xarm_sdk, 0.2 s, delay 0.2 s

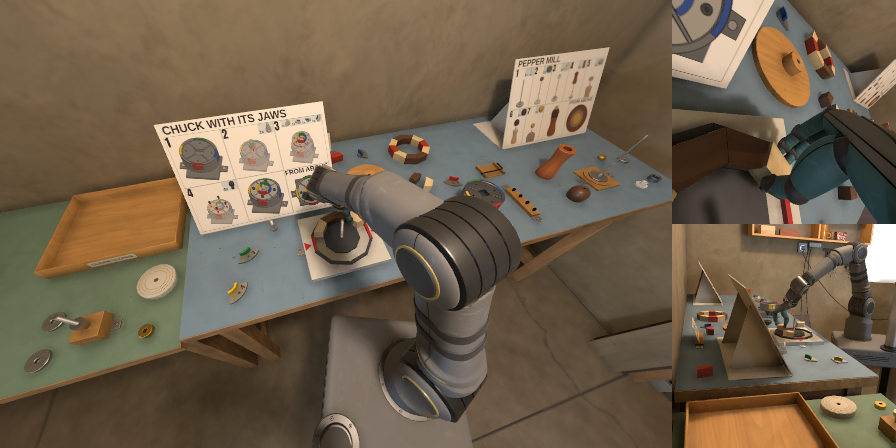R 432 144 895, -15 -16 -98, 86 -52 -5, 19, tips 12 21 104, 17 53 106, 3 53 105. Base. Camera 12 165 1430, 59 5 -81, 8 -100 0
arm.set_servo_cartesian([432.2, 144.2, 894.5, -177.3, 12.2, 59.4])
arm.set_gripper_position(200)
arm.move_thumb(12.0, 21.0, 104.4)
arm.move_index(17.5, 52.6, 105.6)
arm.move_middle(3.3, 52.7, 105.5)
base.move(0.0, 0.0, 0.0)

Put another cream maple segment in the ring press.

arm.set_servo_cartesian([430.3, 145.3, 891.3, -179.9, 12.3, 58.9])
arm.set_gripper_position(44)
arm.move_thumb(14.6, 48.9, 93.6)
arm.move_index(16.7, 34.5, 98.5)
arm.move_middle(3.7, 42.6, 101.3)
